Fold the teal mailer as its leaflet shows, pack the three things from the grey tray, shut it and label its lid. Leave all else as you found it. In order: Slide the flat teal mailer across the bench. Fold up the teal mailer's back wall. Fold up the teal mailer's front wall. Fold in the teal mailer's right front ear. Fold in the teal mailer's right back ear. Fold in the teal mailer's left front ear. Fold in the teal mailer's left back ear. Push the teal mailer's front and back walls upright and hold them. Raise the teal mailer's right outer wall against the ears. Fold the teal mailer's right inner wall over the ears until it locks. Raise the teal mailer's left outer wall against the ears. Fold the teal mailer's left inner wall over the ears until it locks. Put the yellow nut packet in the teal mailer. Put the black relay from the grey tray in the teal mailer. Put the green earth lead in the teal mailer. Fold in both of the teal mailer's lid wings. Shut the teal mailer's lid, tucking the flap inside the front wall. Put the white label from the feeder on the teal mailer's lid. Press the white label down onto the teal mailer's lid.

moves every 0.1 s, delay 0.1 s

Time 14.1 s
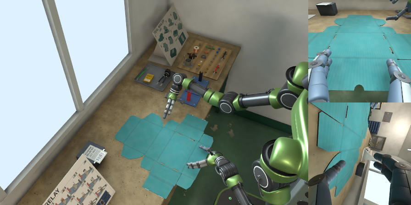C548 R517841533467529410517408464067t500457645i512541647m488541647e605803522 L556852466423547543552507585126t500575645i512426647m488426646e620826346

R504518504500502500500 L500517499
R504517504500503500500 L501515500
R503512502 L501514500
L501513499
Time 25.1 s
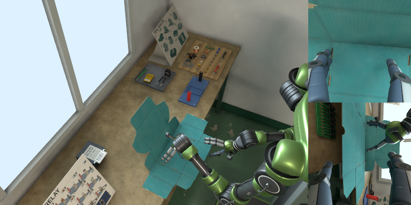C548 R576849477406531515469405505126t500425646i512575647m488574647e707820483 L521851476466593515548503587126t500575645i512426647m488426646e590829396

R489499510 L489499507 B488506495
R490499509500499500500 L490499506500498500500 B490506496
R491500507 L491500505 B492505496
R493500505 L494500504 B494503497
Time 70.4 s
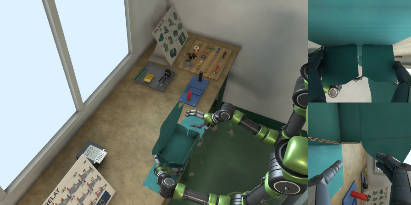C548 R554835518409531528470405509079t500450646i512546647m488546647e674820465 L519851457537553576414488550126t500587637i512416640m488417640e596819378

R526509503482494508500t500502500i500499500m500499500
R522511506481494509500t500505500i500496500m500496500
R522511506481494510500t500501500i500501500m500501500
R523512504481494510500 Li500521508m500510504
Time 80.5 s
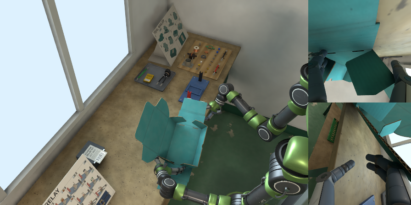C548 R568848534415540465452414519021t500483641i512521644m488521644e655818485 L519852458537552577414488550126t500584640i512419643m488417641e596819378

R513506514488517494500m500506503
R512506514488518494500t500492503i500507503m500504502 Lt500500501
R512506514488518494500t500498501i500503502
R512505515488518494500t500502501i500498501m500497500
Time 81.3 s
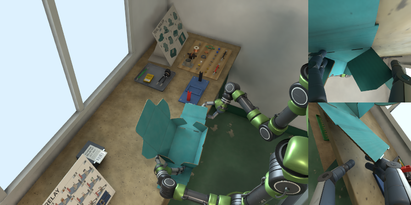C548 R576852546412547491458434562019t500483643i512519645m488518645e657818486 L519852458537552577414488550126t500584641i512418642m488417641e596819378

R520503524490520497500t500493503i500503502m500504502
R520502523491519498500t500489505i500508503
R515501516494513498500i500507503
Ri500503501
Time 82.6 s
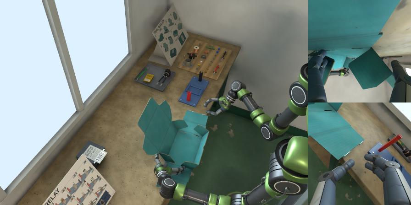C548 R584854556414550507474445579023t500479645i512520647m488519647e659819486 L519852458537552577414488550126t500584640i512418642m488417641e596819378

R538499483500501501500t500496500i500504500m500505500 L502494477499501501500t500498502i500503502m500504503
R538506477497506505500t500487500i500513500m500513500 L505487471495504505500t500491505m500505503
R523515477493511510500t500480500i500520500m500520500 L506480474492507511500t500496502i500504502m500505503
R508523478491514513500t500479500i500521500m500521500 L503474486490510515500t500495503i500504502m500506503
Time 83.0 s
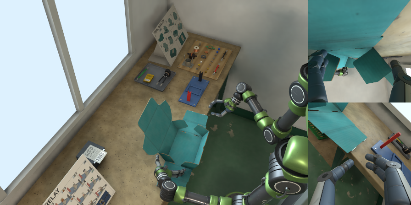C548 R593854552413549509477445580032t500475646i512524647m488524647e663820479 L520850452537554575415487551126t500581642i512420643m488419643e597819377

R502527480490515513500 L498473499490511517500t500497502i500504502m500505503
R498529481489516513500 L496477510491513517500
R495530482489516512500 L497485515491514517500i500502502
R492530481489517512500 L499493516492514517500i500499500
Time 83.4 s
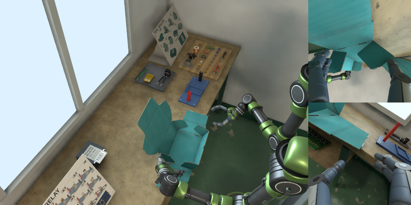C548 R594863545409537519499453588072t500455646i512544647m488544647e667820467 L520842449534570563426479563126t500576645i512424645m488425646e596819378

R489530481489517511500 L501499515491514517500t500496502i500501500m500504501
R487531480489517511500 L502503514492514517500t500499500i500502501m500501500
R485531481489517511500 L502504515492514517500t500501500
R483530482489517510500 L503505518492513517500t500502499m500498499
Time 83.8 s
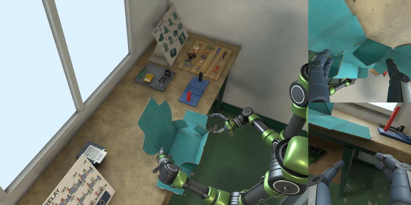C548 R590873539410527533524467591073t500454646i512544647m488544647e669820460 L520841454528582550443472577126t500573646i512425646m488428647e592818381

R480529483489518509500 L503504521492513518500
R478527483488518508500 L505501523492513518500
R477524483488518508500 L506498523492513518500
R477518484488518507500 L508494522492513517500
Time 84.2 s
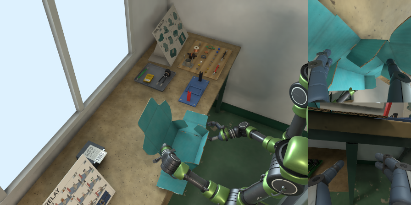C548 R583884533416523549546483587074t500454646i512544647m488544647e672819458 L520843461516591538463470588126t500575645i512426646m488426646e591817384

R479511484489518507500 L510491520492513517500
R487500482488518505500 L515487519491514517500
R497489480487518504500 L519486517490514517500
R513473478486517502500 L523488518490514516500
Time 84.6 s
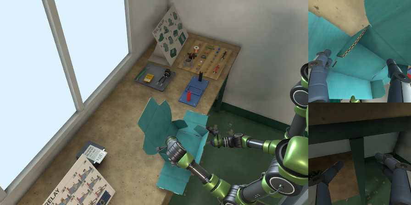C548 R576888528426524563565499576074t500454646i512544647m488544647e676819460 L523841468502596526484474595126t500575645i512426646m488426646e592817388

R526460477487515501500 L526493519491515515500
R535450481488513501500 L525501520491516515500
R537449486489511502500 L522508519491516515500
R526463493493507502500 L514516515492516515500
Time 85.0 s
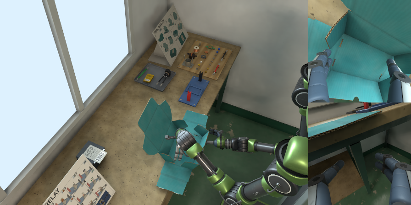C548 R583877521439534572578512561074t500454646i512544647m488544647e693815452 L531838475487598516505485599126t500575645i512426646m488426646e594817391

L505521511493516515500
R504494500 L494527507493516514500
L487530505494516514500
R500499500500500500500 L482530504496511510500
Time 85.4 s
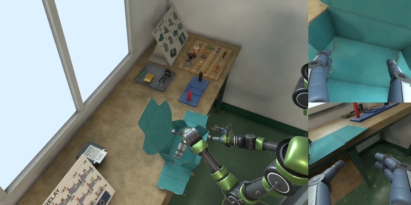C548 R590868519443538573582517555074t500454646i512544647m488544647e701811447 L533845479471595510526497596126t500575645i512426646m488426646e597817392

L482526505498506505500
L483516507500504501500
L485507508501505500500
L486501509501506500500
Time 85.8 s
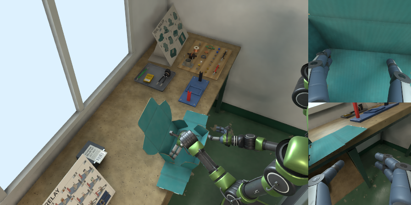C548 R590868519443538573582517555074t500454646i512544647m488544647e701811447 L527854482465593510536504593126t500575645i512426646m488426646e595816394

L486499509500506500500
L486499509500506500500
L489499507500506500500
L506500498
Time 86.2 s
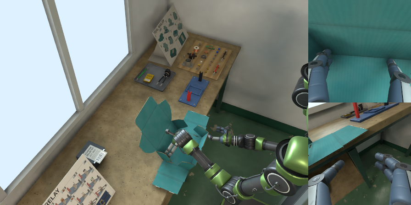C548 R590868519443538573582517555074t500454646i512544647m488544647e701811447 L521855485465593513543503590126t500575645i512426646m488426646e590814398

L522499489
L525500487
hold
L505499497
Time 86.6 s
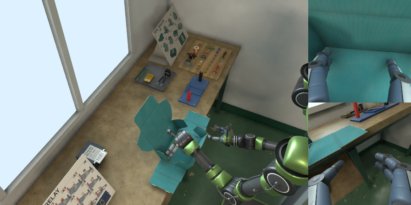C548 R590868519443538573582517555074t500454646i512544647m488544647e701811447 L526855483466593514546503589126t500575645i512426646m488426646e593815395

hold
hold
hold
hold
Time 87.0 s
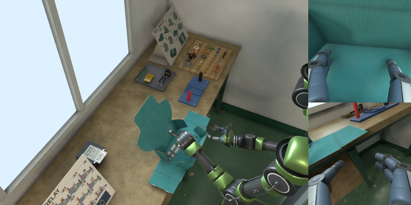C548 R590868519443538573582517555074t500454646i512544647m488544647e701811447 L527855483466593514546503589126t500575645i512426646m488426646e593816395

hold
hold
L500500499
hold
hold
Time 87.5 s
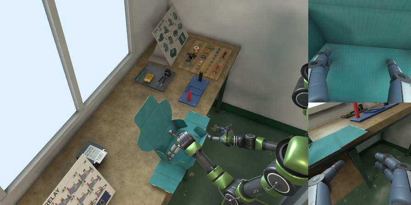C548 R590868519443538573582517555074t500454646i512544647m488544647e701811447 L527855483466593514546503589126t500575645i512426646m488426646e593816395

hold
L503500495
R499500500 L505503491500499500500
R491500503 L504508492
R482501506 L503512495
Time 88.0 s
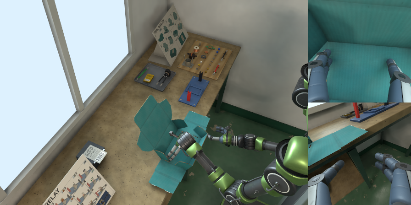C548 R590868519443538573582517555074t500454646i512544647m488544647e701811447 L527855481466593514546503589126t500575645i512426646m488426646e594816394

R474501509500499500500 L501510498
R473501510
R480494508500498496500 L501509498m500501501
R489487505501497492500
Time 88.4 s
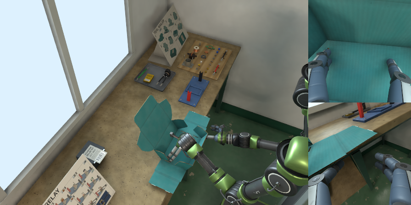C548 R581868523442538572581517556074t500454646i512544647m488544647e696814451 L528856481465593515545503589126t500575645i512426646m488425646e595816393

R496481504501496489500
R496476505504496487500 Lm500502501
R495473506507494485500
R494472505510492485500t500497500
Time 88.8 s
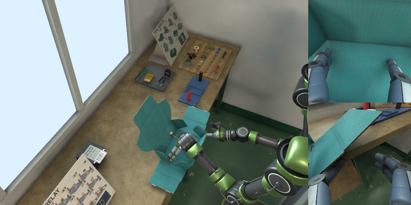C548 R580863523444544570579503561071t500457646i512544647m488544647e695814451 L528856481465593514545503589126t500576645i512426646m488425646e595816393

R493473503511490485500t500495500 Lt500499501
R493475502511488486500t500494500
R493478500511486487500 Lt500498501m500503501
R493481499510484489500t500496500
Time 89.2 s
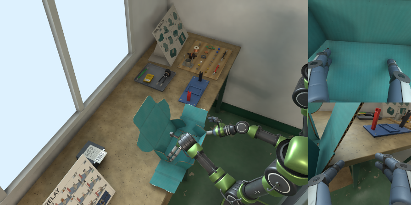C548 R578855524443544569569480570073t500454646i512544647m488544647e693814451 L528856481465593514544503590126t500577645i512426646m488425646e595816393

R491483499509482491500 Lt500497501
R490486499509480492500 Lm500503502
R489486499509480493500t500498499
R488487499509480494500t500499499 Lt500496501
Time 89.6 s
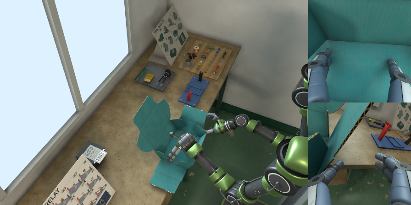C548 R575849524433544560549464580075t500452646i512544647m488544647e689816451 L528856481465593514545503589126t500576645i512426646m488425646e595816393

R488489498510480496500
R488490498510479499500 Lm500504501
R488491497511479501500t500501500 Lt500496502
R488492497511479502500 Lm500505501
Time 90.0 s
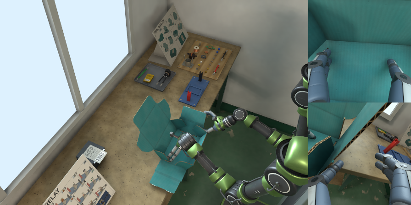C548 R571846524422540548527452584075t500452645i512544647m488544647e683817454 L528856481465593514545503589126t500576645i512426646m488425646e595816393

R488492498511480502500 Lm500505502
R488492496511481502500 Lt500498501i500501500m500504501
R488492493510482501500 Lt500495502i500504502m500505502
R487493483508486501500 Lt500491503i500507502m500508503
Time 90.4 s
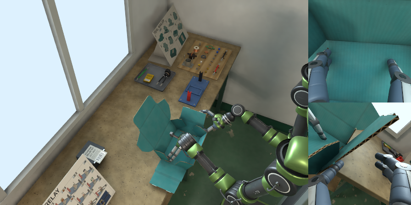C548 R567843523411533533508441580075t500453645i512544647m488544647e678819457 L528856481465593514545503589126t500576645i512426647m488425646e595816393

R487494470504491500500t500501501 Lt500490504i500507503m500509504
R489496467
R494498477 L501509496t500492503i500501500m500508503
R499499497 L501510497499500500500t500496501i500498499m500506502
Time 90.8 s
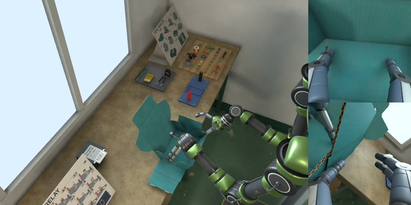C548 R563842514408531524499436577071t500457646i512544647m488544647e678819458 L528856481466593515546502589126t500572646i512433649m488424646e595816393

R504501519t500497500 Lt500499501i500496499m500505502
R513503532499502501500t500496500 Lt500501500i500496499m500504502
R523504535 Li500497499
R533505531t500498499 Li500498499m500503501
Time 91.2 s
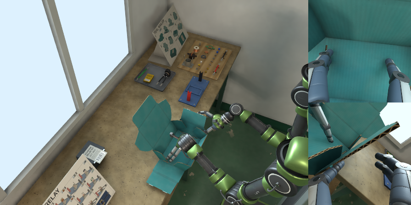C548 R565842520408531525500437577074t500454646i512544647m488544647e677819459 L528856480465593516546502589126t500572647i512429648m488425646e595816392

R539504527 Lt500501499
R534504520t500501500 Lm500502501
R520502511t500501500 Lt500502499i500499499
hold
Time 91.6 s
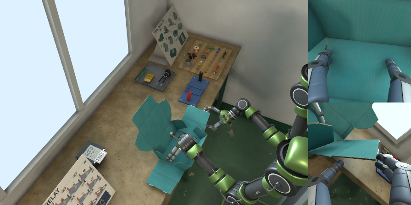C548 R578843529408531525500437578074t500453645i512544647m488544647e674819456 L528856481465593515546502589126t500573646i512428647m488424646e595816392

R501500501
Li500499500
hold
R511499498 L501502498
R531497495 L501489498
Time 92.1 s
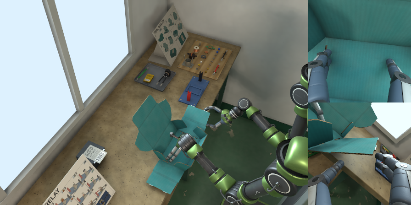C548 R579844530408531525500437578074t500454645i512544647m488544647e674819456 L528856481465593515545502589126t500574646i512426647m488424646e595816392

R537488489502497498500t500492500i500509500m500509500 L502478498500497497500
R523474483506491495500t500484500i500517500m500517500 L502470499503492493500m500501500
R502465475510486492500t500479500i500518500m500518500 L502471497505488488500t500501500
R488464468513484490500i500515500m500515500 L500474495506485486500
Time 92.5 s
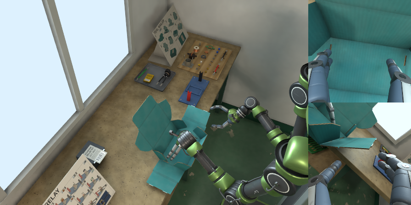C548 R588838526408533521494434575096t500443646i512556647m488556647e675818450 L528849480470594514541499591126t500575645i512426647m488427647e594816393

R481470459514484490500 L498477494506484485500
R477477451515484490500 L495478492505484486500
R475485444515484491500 L493479491505484486500
R474492439516485493500 L491481489505484486500
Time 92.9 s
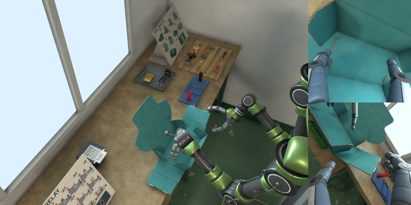C548 R581829511410542510472425560119t500431645i512567647m488567647e679818453 L527841478484597516521487597126t500576645i512426647m488426647e592815394

R474498436516485496500 L487484488504484486500
R475503435516485500500 L483488487504484485500
R476507435516484503500 L478492486504484485500
R478510436515483505500 L474496486504485484500
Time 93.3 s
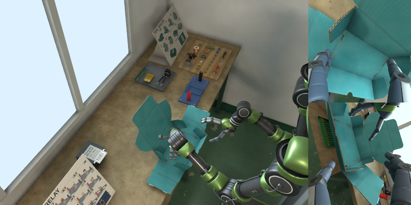C548 R572828489411545503459417538119t500431645i512567647m488567647e686817458 L523836474498598520499480598126t500576645i512426647m488426647e587814394

R478510437515482506500 L471500486505486484500
R477509439515482507500 L469503485506487483500
R474506442516483508500 L472504483507488483500
R469502446516484508500 L476502480507489482500
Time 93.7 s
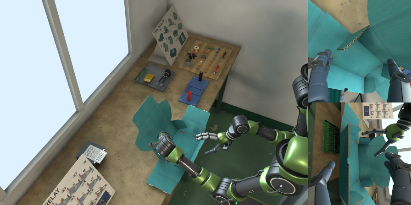C548 R563832468408539492460409513119t500431645i512567647m488567647e690817466 L513836470514595527478477595126t500576645i512426647m488426647e580812394

R472500457513487507500 L482501477508489483500
R483499474 L487500474508489483500
L491500473508488483500
R500499498 L494500474508488483500
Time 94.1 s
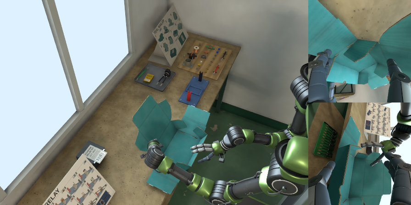C548 R554832454407534485466406495119t500431645i512567647m488567647e683819471 L506837462529588538460475588126t500576645i512426647m488426647e575810391

R501500500500499500500 L498502476507488483500
L500504478507487484500
L503507480506487483500
R501499500 L506510482506487483500
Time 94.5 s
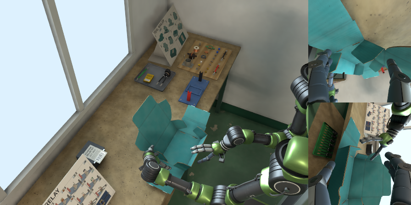C548 R554832454407534484466406494119t500431645i512567647m488567647e683819471 L505838454539577551443477579126t500576645i512426647m488426647e574811386

L509514488506488483500
L511520495505488482500
L511527504505489482500
L511534513505490481500
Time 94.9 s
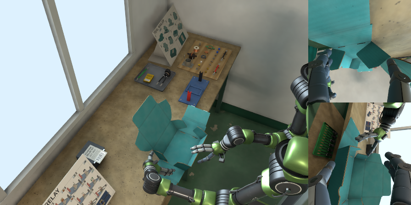C548 R554832454407534484466406494119t500431645i512567647m488567647e683819471 L508843451546564562428486568126t500576645i512426647m488426647e578813382

L509531515504492485500
L506519511502496491500
R501500500 Li500499500
hold
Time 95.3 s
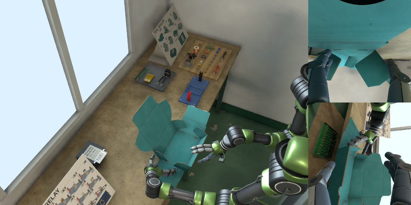C548 R554832454407534484466406494119t500431645i512567647m488567647e683819471 L511852455550553568421496561126t500576645i512426647m488426647e580814382

L501500500500500500500
hold
hold
hold
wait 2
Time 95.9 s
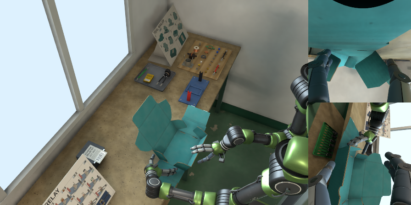C548 R554832454407534484466406494119t500431645i512567647m488567647e683819471 L511852455551552568421497561126t500576645i512425647m488426647e579814382

R501500501 L501499501
hold
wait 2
R495496504 L504501506t500504498i500497498m500496498
R490494507 L508503512500502500500t500512492i500488492m500487492
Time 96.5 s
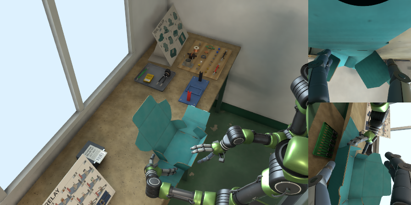C548 R554832454407534484466406494119t500431645i512567647m488567647e683819471 L511852455551552568421497561126t500576645i512425647m488426647e579814382

R490494507 L511504517t500520486i500482488m500480487
R494496504 L511504518500503500500t500523484i500475484m500475484
R496497502 L511501513t500517488m500482488
R495496502 L511497507500501501500
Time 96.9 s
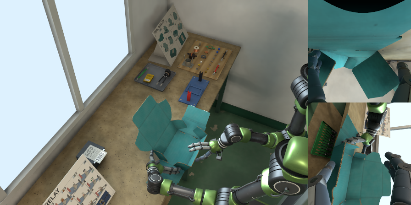C548 R551830456407534484466406494119t500431645i512567647m488567647e679819470 L514854461553552567423497563126t500598631i512404633m488403633e580814384

R494496503 L512495500501500502500i500497497
R493496503 L512494497502500502500
R492497502 L513495494503500502500
R492497502t500501500 L513495494503500503500
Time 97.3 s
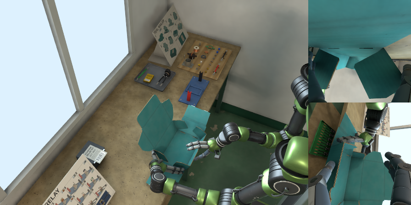C548 R549829458407534484466406494120t500431645i512567647m488567647e677820470 L518852461552553567423495563126t500604626i512398629m488398629e583815383

R492497502 L513496494503500503500
R492498502 L513497494502500503500
R494499502 L512499495502500503500t500499501
R495499501 L510500496
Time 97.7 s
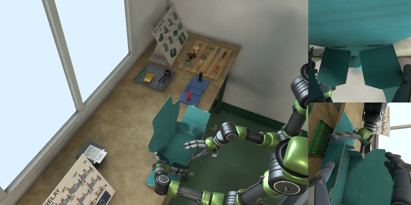C548 R546829458407534484466406494120t500431645i512567647m488567647e674820469 L522851459550552569423490563126t500604626i512398629m488398629e588817381

R497499501t500502501 L508500500501497501500
L506499503501493501500t500498501
hold
L503500502
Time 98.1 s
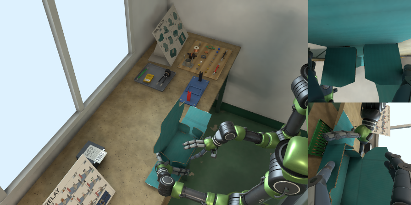C548 R545829459408535484466406494120t500431645i512567647m488567647e672820469 L524851459545552572420488559126t500603627i512398629m488398629e593818380

L502500501500499500500
hold
Rt500503501
Lt500502498
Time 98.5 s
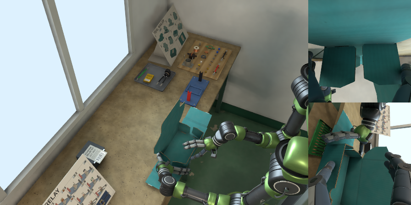C548 R545829459408535484466406494120t500431645i512567647m488567647e672820469 L524851460544552573419488557126t500600629i512398629m488398629e595818379

L502499501500499500500t500503497
L502499502500498500500
Rt500503501 L503499503500496500500t500504497
L503500503500496500500t500504496
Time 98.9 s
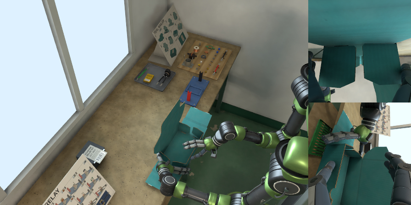C548 R545829459408535484466406494119t500431645i512567647m488567647e672820469 L524851460543552574418488556126t500601628i512398629m488398629e595818379

Rt500503501 L503500502500496501500t500504497
Lt500502498
hold
Lt500499500
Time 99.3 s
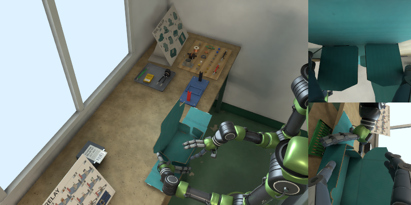C548 R545829459407534484466406494118t500432646i512567647m488567647e672820469 L525851461540552575416488552126t500606624i512398629m488398629e598819378

Lt500498501i500509505m500509505
Lt500499500i500513508m500513508
Lt500499501i500500501m500499500
Rt500501501 Lt500497503i500497499m500497499
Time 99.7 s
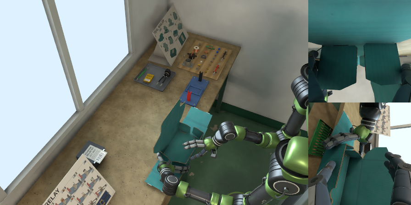C548 R545829459408535484466406494118t500432646i512567647m488567647e672820469 L524851461539552576416488552126t500600629i512407635m488407634e598819378

hold
Lt500494505i500503502m500503502
Rt500502500 Lt500494504i500503501
hold
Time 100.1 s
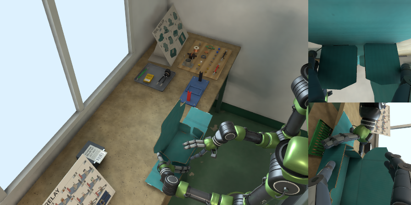C548 R545829459408535484466406494119t500431646i512567647m488567647e672820469 L524851461539552576416488552126t500600629i512404633m488404633e598819378

hold
Lt500496503m500502501
Lt500496503i500501501
Lm500502501
Lt500495503
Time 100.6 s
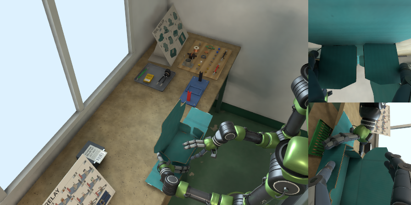C548 R545829459408535484466406494119t500431645i512567647m488567647e672820469 L524851461539552576416488552126t500598631i512406634m488406634e598819378

hold
Li500501501
Lt500496503i500502501m500502501
R506500496 Lt500496503m500503501
